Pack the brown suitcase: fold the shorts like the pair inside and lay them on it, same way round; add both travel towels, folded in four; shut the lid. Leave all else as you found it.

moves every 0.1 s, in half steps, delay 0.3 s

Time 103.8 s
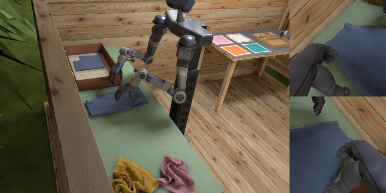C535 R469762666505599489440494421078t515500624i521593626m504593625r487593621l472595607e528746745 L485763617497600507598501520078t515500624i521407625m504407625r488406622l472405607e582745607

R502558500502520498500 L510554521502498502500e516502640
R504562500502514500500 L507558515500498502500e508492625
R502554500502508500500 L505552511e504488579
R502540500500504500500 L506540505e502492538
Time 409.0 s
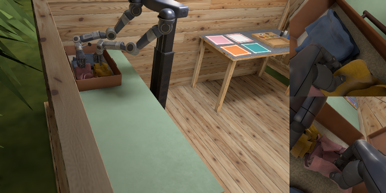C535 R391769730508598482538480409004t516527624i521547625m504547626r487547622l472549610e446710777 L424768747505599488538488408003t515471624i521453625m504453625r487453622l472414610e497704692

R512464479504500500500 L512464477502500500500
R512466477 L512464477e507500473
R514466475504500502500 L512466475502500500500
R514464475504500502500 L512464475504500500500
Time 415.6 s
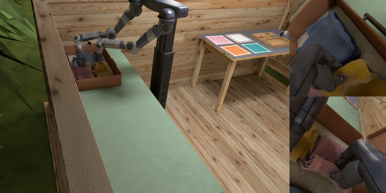C535 R389770733508598481538480410004t516528624i521547625m504547626r487547622l472549610e444708778 L423770750506599488538486408003t515471624i521453625m504453625r487453622l472414610e494701697

L504500500
R504498498498500500500
hold
hold
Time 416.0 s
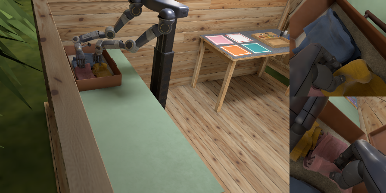C535 R389773734508598481538480410004t516528624i521547625m504547626r487547622l472549610e443707778 L422772752506599488538486408003t515471624i521453625m504453625r487453622l472414610e494700699

hold
R504498502t505543479i496476486m501487492 L504500500t506456478i496524486r500499500
R504500504498500500500t503533487i498488494m500498496r499509501l498507501 L502502502498498500500t504468487i498512494m501502497r499492501l501500500
R502502504t500507498i500513501m499520502r499523502l497523502 L502502502496498500500t501495499i500483503m500480502r497478502l500500499
R502502504498500498500t498485501i499528501m500527500r500532500l500531500 L502502502496500500500t500516500i499470501m500471500r498469501l500502499
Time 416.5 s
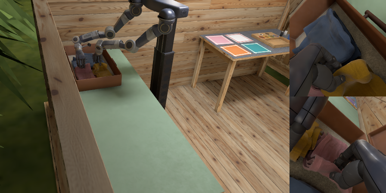C535 R389773734508598481538479410004t516528624i521547625m504547626r487547622l472549610e443707778 L422772751506599488538486408003t515471624i521453625m504453625r487453622l472414610e494701699

R502500504498500498500t498479501i498528500m501529499r501521499l501524499 L502502502496500500500t499521501i498470500m500475499r499474500l501502499
R502500502498500500500t499479501i498525498m501519498r502509498 L502500502496500500500t499521501i497478497m500483498r500485499l501499499
R504500502t500492500i499511499m500509499r501506499l501506499 L504500502t500508500i499491499r501494499
Rt500499500i500503500m500502500 Lt500501500m500496500r502497499l499496498
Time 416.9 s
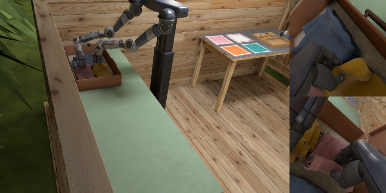C535 R388774735509597479538477410029t516524624i522567626m504569626r486573623l471575611e441705778 L422774752506599485538484409030t516476624i522432627m504430626r485428623l472417611e493699702

Rt500502500 Lr502499499
Rm500499500 Li500501500
hold
hold
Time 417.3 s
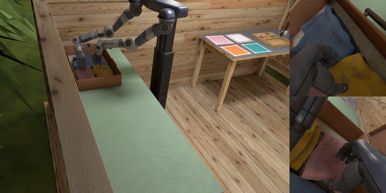C535 R388774735510597478538476410058t515510624i521583625m504583625r488581622l472583610e440704779 L422774753507598484538483409056t515489624i521417625m504418625r486418622l474419611e492698703

hold
hold
R504496498
L504496496
R506496499
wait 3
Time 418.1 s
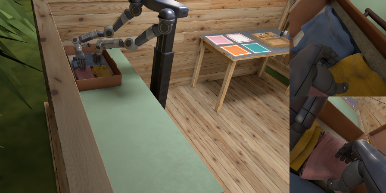C535 R388774735509597478538476410055t515512624i521582626m504582625r488582622l472584610e440704779 L422774752506598484538483409055t515488624i521418625m504418625r488418621l473419611e492699702

R504494500e494490503 L504494500e496490498
R504482500e494478503 L504484500e496480498
R504466500e496464500 L504468498e498466502
R504452498e498458500 L504454498e500458500
R506446499e502460500 L506446499e498458498
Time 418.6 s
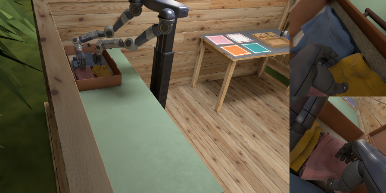C535 R389774735510597478538476410055t515512624i521582626m504582625r488582622l472584610e441705779 L422773752507598484538483409055t515488624i521418625m504418625r488418621l473419611e492698702

R506450501e500460500 L506450501e498458500
R506456499e498458500 L504456498e498458502
R504460498e494454497 L502460498e498458504
R504460500e494454497 L504460498e498458504
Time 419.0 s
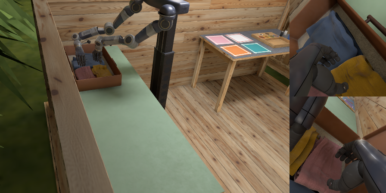C535 R389763735509597478538477410055t515512624i521582626m504582625r488582622l472584610e442696779 L422763752506599484538483409055t515488624i521418625m504418625r488418621l473419611e492688701

R504458500e494454499 L504460500e498456504
R504462500e492452499 L504464498e497456506
R504474498e488450497 L504474498e499460510
R504488498e490470497 Le499478508
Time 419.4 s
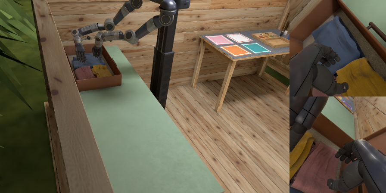C535 R389756735509597478538476410055t515512624i521582626m504582625r488582622l472584610e442689779 L422755752506598484538483409055t515488624i521418625m504418625r488418621l473419611e492682701

Re494490499 L504496500
hold
hold
hold
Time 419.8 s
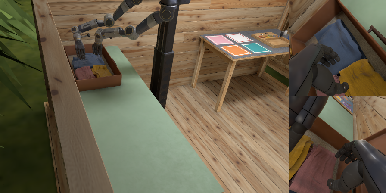C535 R389750735509597478538476410055t515512624i521582626m504582625r488582622l472584610e441681779 L422750752506598484538483409055t515488624i521418625m504418625r488418621l473419611e492674702

R508484505498506500500 L509490487504500502500
R513468511498512500500 L517480472506498503500
R519450516500516500500 L523470454510498505500
R520438520500522500500 L528462442514498505500
